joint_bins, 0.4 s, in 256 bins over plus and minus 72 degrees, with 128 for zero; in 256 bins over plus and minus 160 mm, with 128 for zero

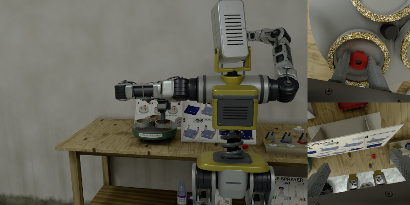R joints 137 5 -125 65 -37 90 -136, 478 -42 382, 1 0 -100, 0 -100 0, 110. L joints 68 79 -73 117 84 -88 128, 362 353 119, 0 0 -100, 100 1 0, 30. Torso joints 451. Base. Camera -1278 116 594, 96 17 -21, 17 -99 -3

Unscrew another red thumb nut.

128 128 128 128 128 128 128 255 125 128 131 128 128 128 188 1 128 128 128 128
